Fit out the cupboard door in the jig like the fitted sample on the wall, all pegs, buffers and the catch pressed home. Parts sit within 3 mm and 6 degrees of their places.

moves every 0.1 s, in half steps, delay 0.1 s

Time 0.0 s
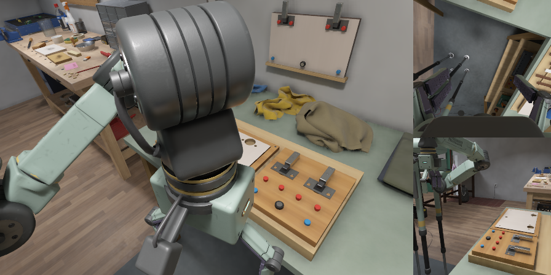C538 R496576284500600499588500452120e457546359

hold
B503497500
B511489500
B521479500
B528471500
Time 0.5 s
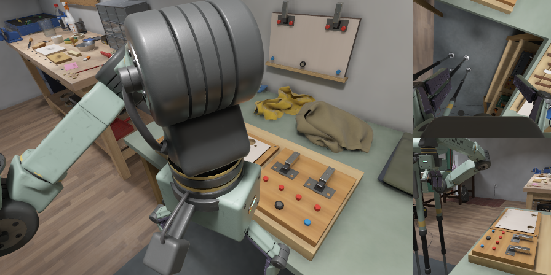C538 R499576285501600499588499452120e459546360

B529469500
B525474500
B517483500
hold
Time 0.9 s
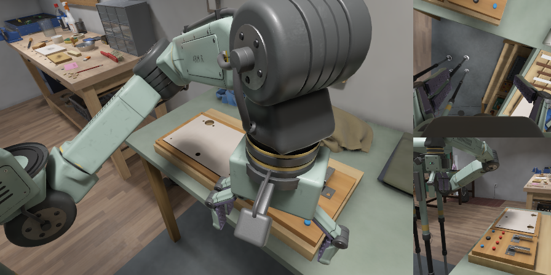C538 R516576289500600499588500452120e475546364

hold
hold
hold
hold
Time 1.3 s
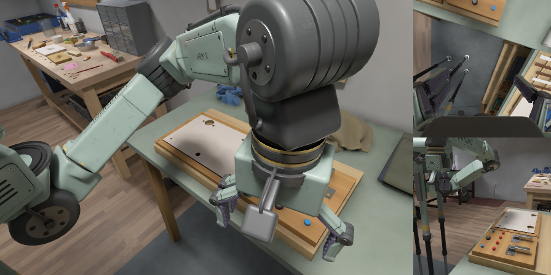C538 R516576290500600499588499452120e477546365

hold
hold
R507502517500502500460
R515504537500504500460
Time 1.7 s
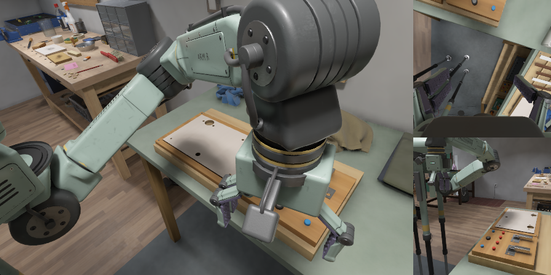C538 R516576290500600499587500452120e477546365

R525510559500506500460
R534518577500506500460
R542526595500508500460
R547534608500510500460e476536551
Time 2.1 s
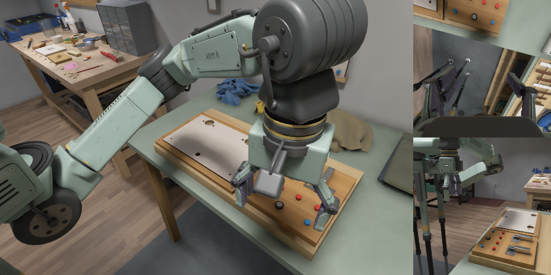C538 R522579303500600499585499448095e475550371

R548542614500512500460e467528551
R547546613502510499460e461510542
R547550613502510499464e468518537
R549552612502510499500e479530533
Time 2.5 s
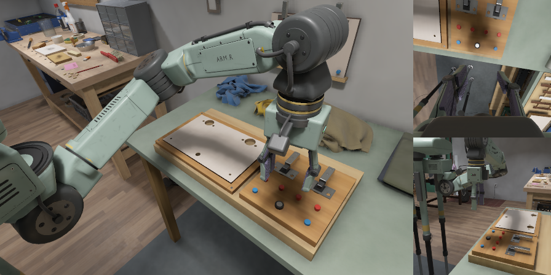C538 R532588327500600499581500441058e468556382

R549558614502512499500e482530529
R549562614502512499500e479514522
R547564613502510499500e485516517
R547564608502510499500e495532515
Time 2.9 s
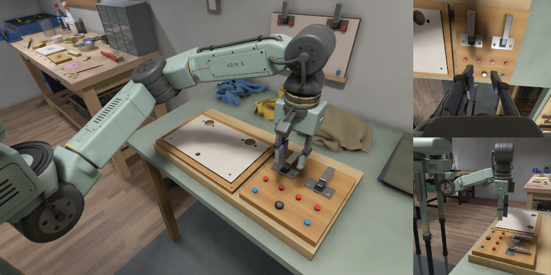C538 R542600351500600500576500435036e464561388

R542560595501508497500e503536512
R536556580501508497500e503530507
R523540551
R517528530502502499500
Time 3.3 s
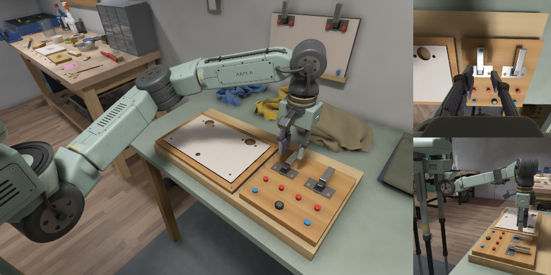C538 R550612370500600500572500430036e464568390

R509516511
R503508503
hold
hold
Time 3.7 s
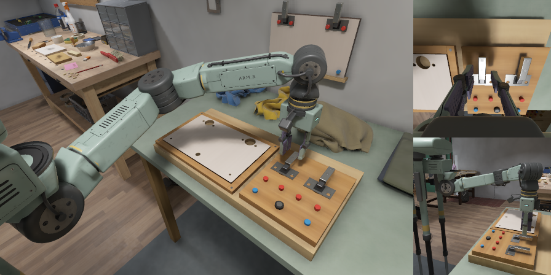C538 R551615372500600500571500430036e465570390

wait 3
R499514498500502500494
R497530497
R497536499
R499530498500500500479
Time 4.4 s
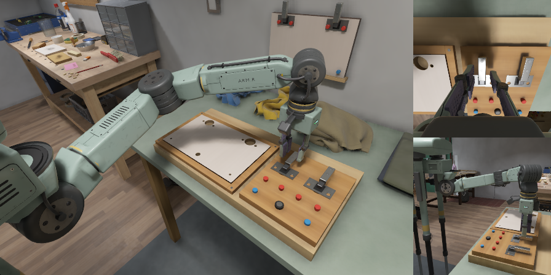C538 R551618372500600500571500430030e464572391

R499518498
R500512500
hold
hold
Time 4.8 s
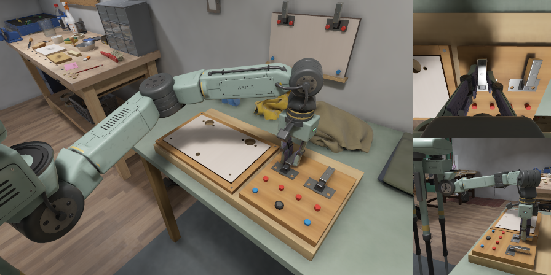C538 R551622372500600500571500429018e464574391

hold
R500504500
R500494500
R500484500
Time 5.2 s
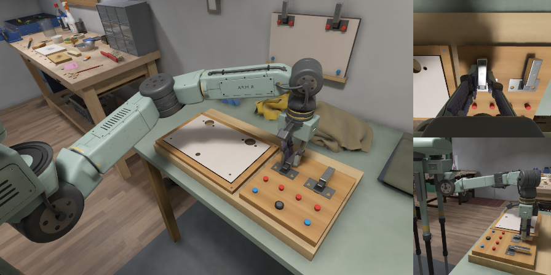C538 R551622372500600500571500429017e464574391

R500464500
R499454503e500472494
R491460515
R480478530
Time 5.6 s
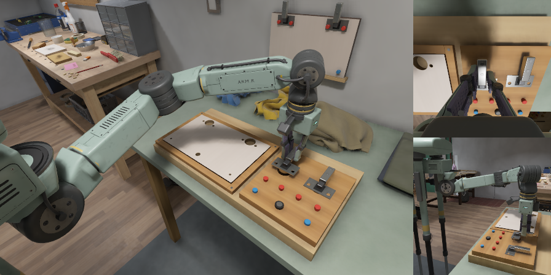C538 R551616372500600500571500429018e464571391

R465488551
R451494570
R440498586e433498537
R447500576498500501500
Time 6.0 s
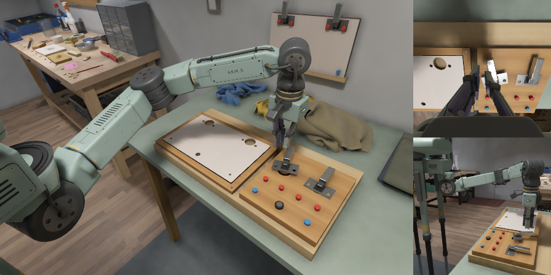C538 R544613382500600501571500430007e457570395

R469500545
hold
hold
R508500488500496500525
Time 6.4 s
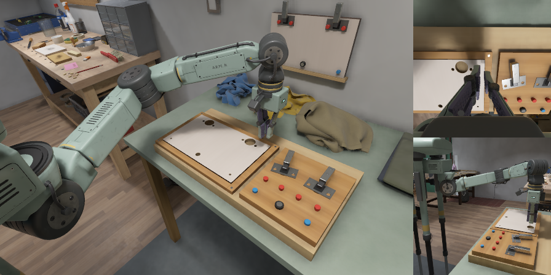C538 R537613392500600500571499430007e449570399

R517500473500490500500
R532500452500482500500
R541500437500476500500
R542504435502476499500e545490473
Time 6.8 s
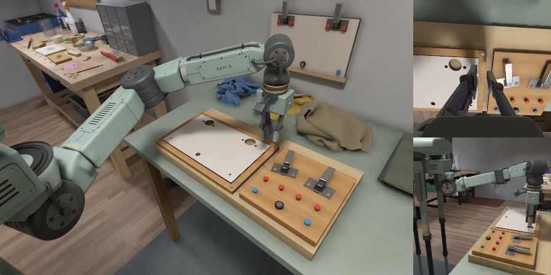C538 R540613387500600499576500435023e453570397

R538508441502478499500
R527510456500484500500
R517514473500490500500
R508514488
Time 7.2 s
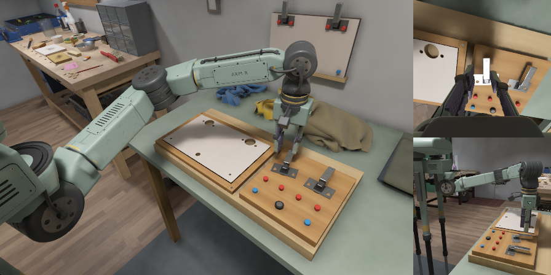C538 R548614375500600500585500447032e461569392

R503510497
R500504500
hold
hold
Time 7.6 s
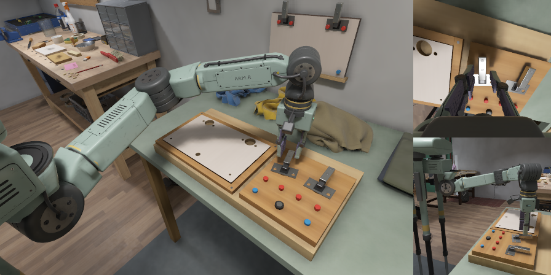C538 R549616373500600500586500449032e462570392

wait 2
R502514499500498500497
R502526499
R502530499
R500526500500500500480
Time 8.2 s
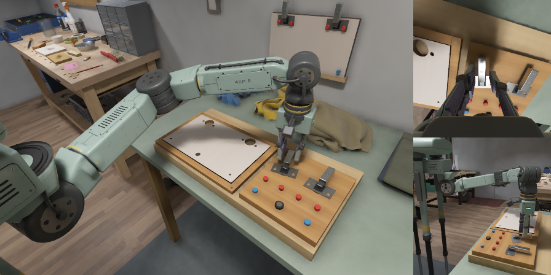C538 R549620373500600500586500449029e462572392

R500518500
R500510500
hold
hold
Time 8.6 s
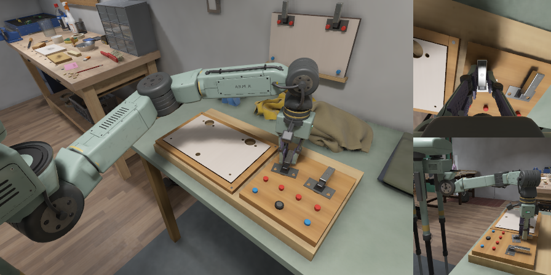C538 R549623373500600500586500449018e462574392

hold
hold
R500494500
R499482498
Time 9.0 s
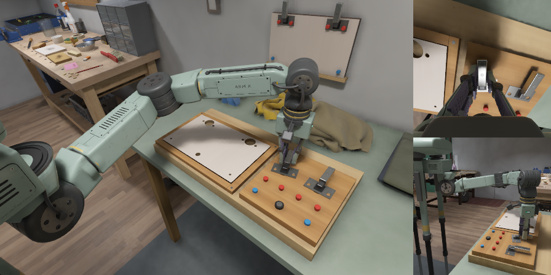C538 R549623373500600500586500449017e462574392

R499464498e502480495
R498454501e500472494
R491462515500502500500e489476500
R480476530
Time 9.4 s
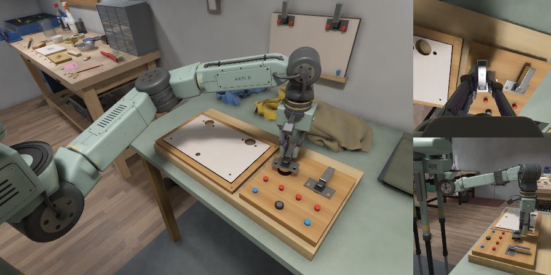C538 R549615373500600500586500449017e462570392

R465488551498504501500
R455492569498508501500
R446498583500510500500
R437500593501508502500e431500533
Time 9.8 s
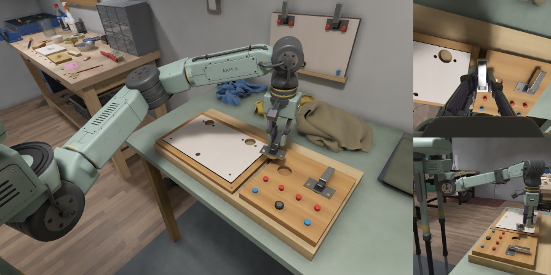C538 R541613385500600500584499445017e455569396

R433500595501508502500e434498530
R435498594500510500500e433500526
R435500594500510500500
R435500599500510500500
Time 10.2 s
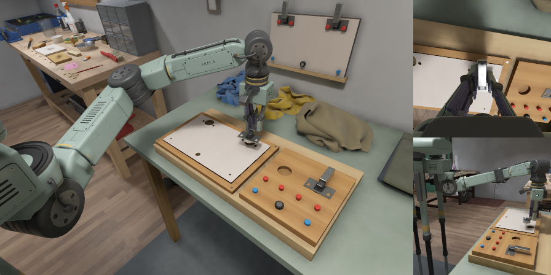C538 R528613405500600500580500440017e441570402

R436500596500510500500
R433500599501510502500e451504512
R435500594501508502500e456496508
R435498594501508502500e461494505
